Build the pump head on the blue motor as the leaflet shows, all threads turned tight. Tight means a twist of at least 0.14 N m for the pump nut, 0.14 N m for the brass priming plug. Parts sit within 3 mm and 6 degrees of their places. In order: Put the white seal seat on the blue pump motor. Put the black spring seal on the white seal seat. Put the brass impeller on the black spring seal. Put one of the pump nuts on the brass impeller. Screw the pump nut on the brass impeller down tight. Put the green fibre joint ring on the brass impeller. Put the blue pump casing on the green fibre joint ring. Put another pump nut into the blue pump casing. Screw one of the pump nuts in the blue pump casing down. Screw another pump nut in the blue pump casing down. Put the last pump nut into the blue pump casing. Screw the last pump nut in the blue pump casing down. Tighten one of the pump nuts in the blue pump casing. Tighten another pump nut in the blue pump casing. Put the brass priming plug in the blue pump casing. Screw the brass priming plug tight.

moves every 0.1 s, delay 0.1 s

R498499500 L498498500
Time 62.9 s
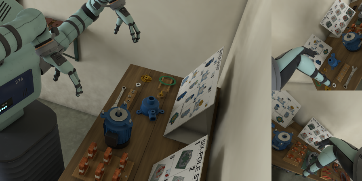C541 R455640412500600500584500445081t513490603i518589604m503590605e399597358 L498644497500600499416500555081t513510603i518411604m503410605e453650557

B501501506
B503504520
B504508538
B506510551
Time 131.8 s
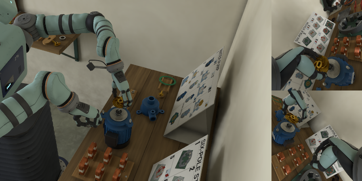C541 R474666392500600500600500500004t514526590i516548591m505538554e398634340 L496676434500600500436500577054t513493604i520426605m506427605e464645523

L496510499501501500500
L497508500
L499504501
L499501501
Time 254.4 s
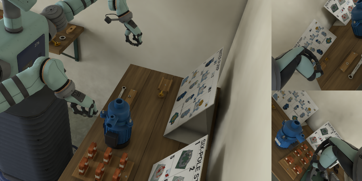C541 R469666404500600500598500480004t515527591i515549592m506537554e386637366 L507666515500600501411500546004t514473590i516452591m505462554e465633598

L498499492
L498500478
L496501463
L494502451500501500500
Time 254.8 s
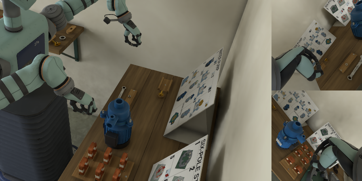C541 R468666405500600500598500480004t515527591i515549592m506537554e386637366 L506666509500600500411500546004t514473590i516452591m505462554e471632590

L493502446
L493502446
L493502446
L493502447
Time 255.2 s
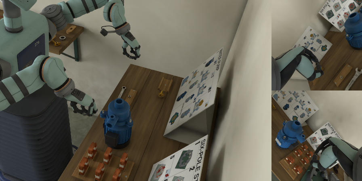C541 R468666405500600500598500480004t515527591i515549592m506537554e386637366 L504668485499600501412499547004t514473590i516452591m505462554e481631568

L493504447499501499500
L493506447
L493510448
L494516452
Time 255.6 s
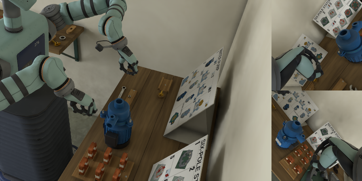C541 R468666405500600500598500480004t515527591i515549592m506537554e386637366 L502670461500600501412499547004t514473590i516452591m505462554e484632544

L496524466
L497528482498501500500
L499522494
L500512500
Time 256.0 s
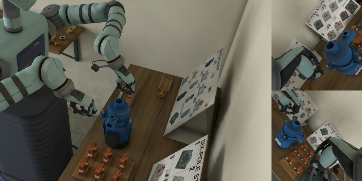C541 R468666404500600500598500480004t515527591i515549592m506537554e386637366 L501681447499600501412499548004t514473590i516452591m505462554e484638534

L499504502
L499501501
hold
hold
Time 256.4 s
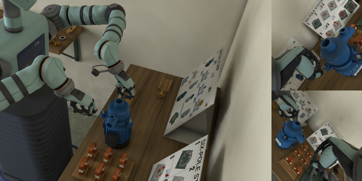C541 R468666405500600500598500480004t515527591i515549592m506537554e386637366 L501684447500600500412500548004t514473590i516452591m505462554e485639534

hold
Lt501497500
hold
hold
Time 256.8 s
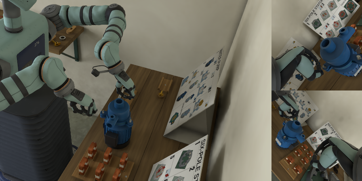C541 R468666405500600500598500480004t515527591i515549592m506537554e386637366 L501684447500600500412500548004t515474591i516452591m505462554e485639534

hold
hold
L499498502
L500499503
hold
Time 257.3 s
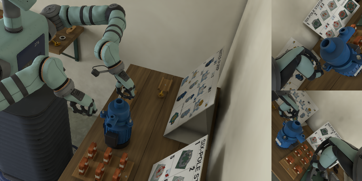C541 R468666405500600500598500480004t515527591i515549592m506537554e386637366 L501684447500600500412500548004t515474591i516452591m505462554e485639534

hold
hold
L499506501
L499514501501500500500
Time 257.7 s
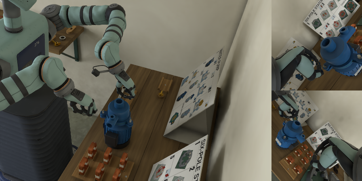C541 R468666405500600500598500480004t515527591i515549592m506537554e386637366 L501685447500600500412500548004t515474591i516452591m505462554e485640534

L500512501
L500505501
L499501502
hold
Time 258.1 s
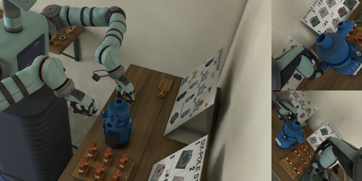C541 R468666405500600500598500480004t515527591i515549592m506537554e386637366 L501689447499600501412499548004t515474591i516452591m505462554e485642534

hold
hold
L499499501
L499500501
L500502501
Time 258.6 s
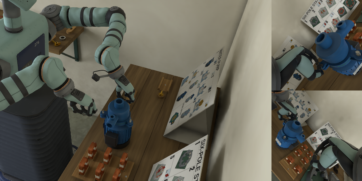C541 R468666405500600500598500480004t515527591i515549592m506537554e386637366 L501690447499600501412499548004t515474591i516452591m505462554e485642534

L500502501
L499502501
L499502501
L499502502
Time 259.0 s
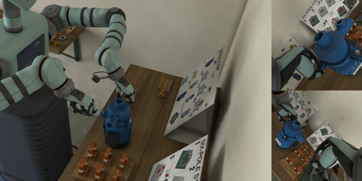C541 R468666405500600500598500480004t515527591i515549592m506537554e386637366 L501691447499600501412499548004t515474591i516452591m505462554e485643534

hold
L500500502
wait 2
Lt500497499i500503499
Lt500499500i500501500
Lt500501500i500499500
Lt500502500
Lt500502500i500498500
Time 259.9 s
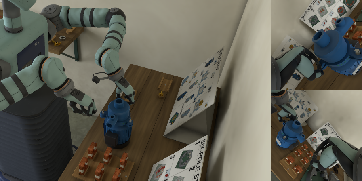C541 R468666405500600500598500480004t515527591i515549592m506537554e386637366 L501692447499600501412499548005t515475591i516451591m505462554e485644534

Lt500503500i500497500
L499498501t499505500i499493500m500500501
Lt498510499i498489500m500501504
Lt497513501i498487501m500500505
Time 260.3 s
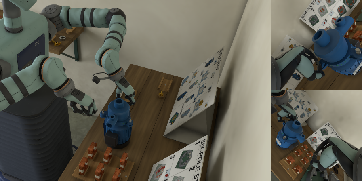C541 R468666405500600500598500480004t515527591i515549592m506537554e386637366 L501692447499600501412499548012t515479591i515446591m505463555e485644534

L499498501t498514505i498482506m500500505
L503495496t500513510i499480512m500500504
L508491489499500499500t500515512i499476511m500501503
L512492488t500516508
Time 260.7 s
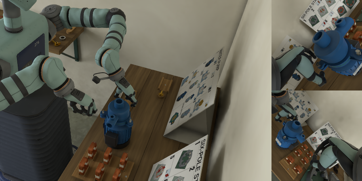C541 R468666405500600500598500480004t515527591i515549592m506537554e386637366 L503691446499600501412499548040t513496598i513423601m505463561e485643531

L513496492t500512503m500500501
L512498497
L511498501t500503499
L509498504
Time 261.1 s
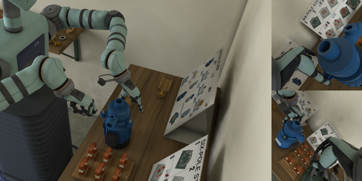C541 R468666405500600500598500480004t515527591i515549592m506537554e386637366 L508690442500600500412500548061t514511603i512411604m505463562e484645529

L508499505
L508499503t498496501
L509499500500500500500t497494502
L508499497t498492503
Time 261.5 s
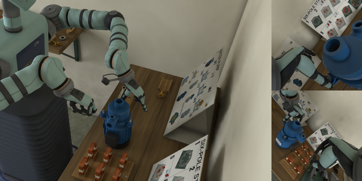C541 R468666405500600500598500480004t515527591i515549592m506537554e386637366 L512689443500600500412500548065t512515601i512411604m505463562e485645529

L504500494t501492503
L503499492
L503498494t504497501
L500498510t503501500
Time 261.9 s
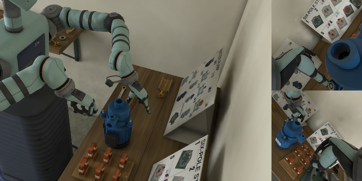C541 R469666405500600500598500480004t515527591i515549592m506537554e386637366 L515690440500600500412500548058t511508604i512411604m505463562e484646526

L496498527t501503499
L487498517
L477499494
L484499487
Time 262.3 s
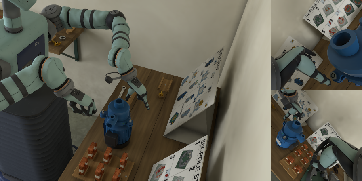C541 R468666405500600500598500480004t515527591i515549592m506537554e386637366 L511690445500600500412500548060t513510603i512411604m505463562e485645530

L500499494
L507498502
L508498506t501497501
L509499505
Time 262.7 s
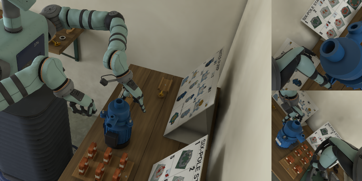C541 R468666405500600500598500480004t515527591i515549592m506537554e386637366 L510690442500600500412500548065t513515602i512411604m505463562e485645530

L509499501t500494502
L507499496t500493503
L504499493t502492503
L503499492
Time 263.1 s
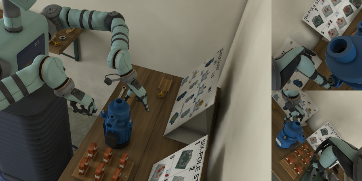C541 R468666405500600500598500480004t515527591i515549592m506537554e386637366 L513690442500600500412500548063t509513602i512411604m505463562e484646528

L504499493t505495502
L501498509
L495498527t501502499
L486498518t499504499
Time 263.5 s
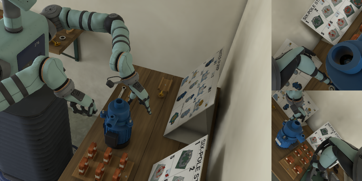C541 R468666404500600500598500480004t515527591i515549592m506537554e386637366 L514690443500600500412500548057t514507605i512411604m505463562e485646532

L477498495
Rt500503498i501495497 L485499487
L500499494
L507498502
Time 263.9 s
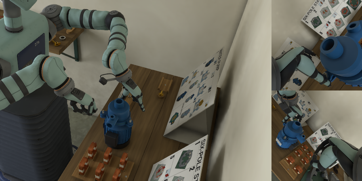C541 R468666405500600500598500480004t515527591i515548591m506537554e386637366 L509690442500600500412500548062t513512603i512411604m505463562e485645529

L508499506
L509499505t500495502
L509498501t498493502
L507499496t498491503
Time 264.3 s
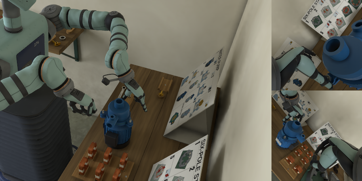C541 R468666405500600500598500480004t515526590i515548591m506537554e386637366 L512689443500600500412500548067t513517601i512411604m505463562e485646529

L504500493t500490504
L503499492t503490504
L504498494t505493503
L501498509t504498501
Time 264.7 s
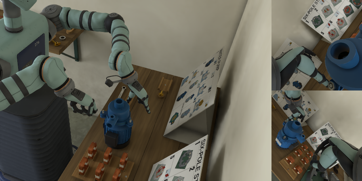C541 R468666405500600500598500480004t515526590i515548591m506537554e386637366 L515690440500600500412500548057t511507604i512411604m505463562e484647526

L496498527t501503499
L487498524t500505499
L478498507
L482499498
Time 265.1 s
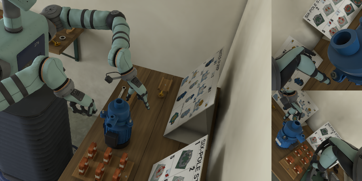C541 R468666405500600500598500480004t515526590i515548591m506537554e386637366 L511690447500600500412501548059t513509604i512411604m505463562e486645533

L492499497
hold
hold
hold
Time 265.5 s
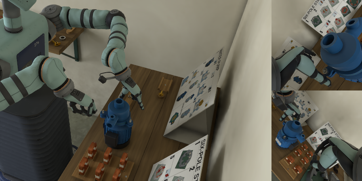C541 R468666404500600500598500480004t515526590i515548591m506537554e386637366 L508690445500600500412500548060t513510603i512411604m505463562e485645533

hold
L498498495
L498498488
L503499492
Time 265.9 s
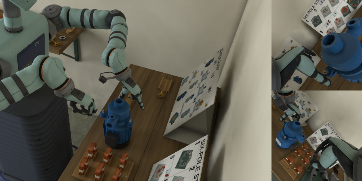C541 R468666405500600500598500480004t515526590i515548591m506537554e386637366 L508690444500600500412500548060t513510603i512411604m505463562e485645530

L507499499
L508498504
L508498506
L509499503t498496501
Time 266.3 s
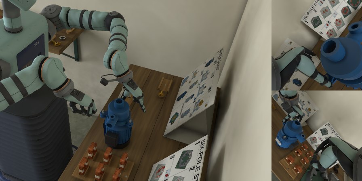C541 R468666405500600500598500480004t515526590i515548591m506537554e386637366 L510689443500600500412500548065t515515602i512411604m505463562e485646530

L509499500t497494502
L506499496t498492503
L504499493t500491503
L503499492
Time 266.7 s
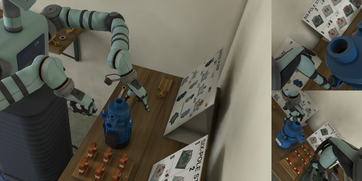C541 R468666405500600500598500480004t515526590i515548591m506537554e386637366 L514690442500600500412500548063t509513602i512411604m505463562e484647528

L503498495t504495502
L500497513t503500500e503497512
L494498527t501503499e507496526
L484498513e502496511
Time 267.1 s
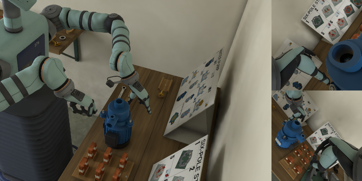C541 R468666404500600500598500480004t515526590i515548591m506537554e386637366 L514690443500600500412500548057t513507604i512411604m505463562e485646532

L478498492t500503499
L487498488
L501500496
L508499503
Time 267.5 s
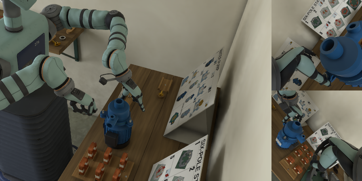C541 R468666405500600500598500480004t515526590i515548591m506537554e386637366 L509690442500600500412500548062t512511603i512411604m505463562e484645529

L509499506
L509499504t499495502
L509499500t499494502
L506499496t500492503
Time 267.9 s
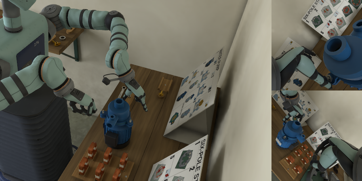C541 R468666405500600500598500480004t515526590i515548591m506537554e386637366 L512690443500600500412500548066t512516601i512411604m505463562e485646529

L503499493t501491503
L503499492
L503498496t504495502
L500498513t503500500
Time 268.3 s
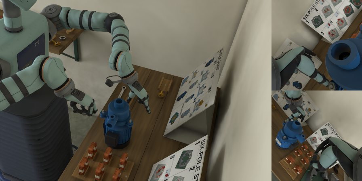C541 R468666405500600500598500480004t515526590i515548591m506537554e386637366 L515690440500600500412500548057t511507604i512411604m505463562e484646526

L494498527t501503499
L484498513t500504499
L478499492
L488499488
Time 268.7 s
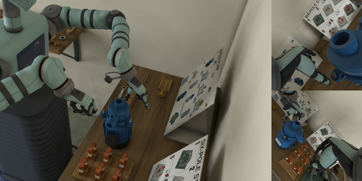C541 R468666405500600500598500480004t515526590i515548591m506537554e386637366 L510690445500600500412500548060t513510604i512411604m505463562e485645530

L501499496
L507498503
L508498506
L509499504t499495502
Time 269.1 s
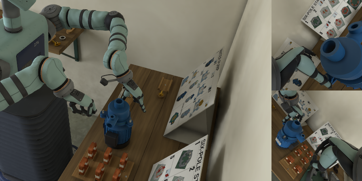C541 R468666405500600500598500480004t515526590i515548591m506537554e386637366 L510690443500600500412500548065t514515602i512411604m505463562e485645530

L509499500t498493502
L506499496t499492503
L504499493t501492503
L504499492t503493502
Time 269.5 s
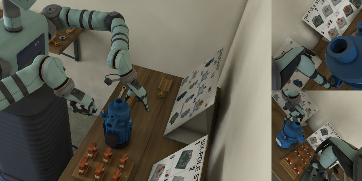C541 R468666405500600500598500480004t515526590i515548591m506537554e386637366 L513690442500600500412500548062t509512602i512411604m505463562e484646528

L504498495t504495502
L500498513t503500500
L494498529t501503499
L485498521t500504499
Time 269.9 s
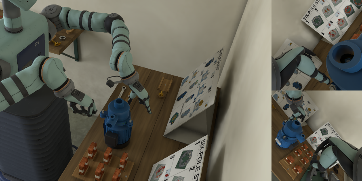C541 R468666404500600500598500480004t515526590i515548591m506537554e386637366 L514690444500600500412500548057t513506604i512411604m505463562e485646532

L478498504
L483499498
L493499498
hold
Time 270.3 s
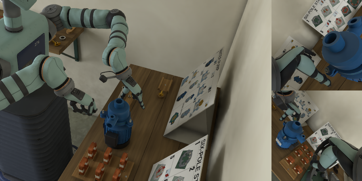C541 R468666405500600500598500480004t515526590i515548591m506537554e386637366 L508690446500600500412500548060t513510603i512411604m505463562e485645533

hold
hold
hold
L498498494
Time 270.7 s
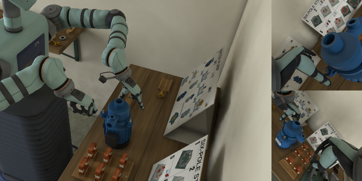C541 R468666405500600500598500480004t515526590i515548591m506537554e386637366 L508690446500600500412500548060t513510603i512411604m505463562e485645533

L499498487499500500500
L503499491
L507499499
L509498505
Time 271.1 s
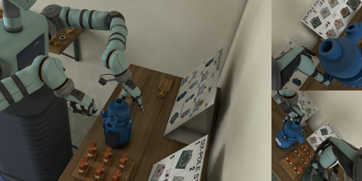C541 R468666404500600500598500480004t515526590i515548591m506537554e386637366 L509690442500600500412500548062t513512603i512411604m505463562e485646529

L508498506500500500500
L509499504
L509499500t496494502
L506499496t497491503
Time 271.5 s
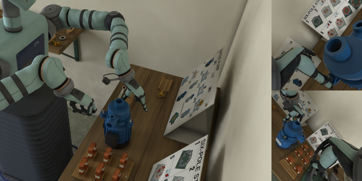C541 R468666405500600500598500480004t515526590i515548591m506537554e386637366 L512689443499600500412500548066t513516601i512411604m505463562e485646529

L504499493t500491503
L504499492t503492503
L503498496
L500498513t502501500
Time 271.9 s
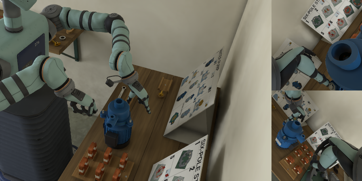C541 R468666405500600500598500480004t515526590i515548591m506537554e386637366 L515690440499600500412499548057t511507604i512411604m505463562e484647526

L494498527t501503499
L484498513t501504499
L477498492
L487499488
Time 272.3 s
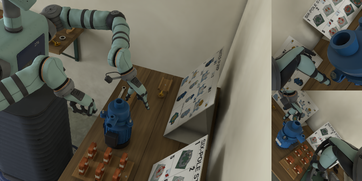C541 R468666405500600500598500480004t515526590i515548591m506537554e386637366 L510690445500600499412500548060t513510604i512411604m505463562e485646530

L502499496
L508499503
L508499506
L509499504t500495502
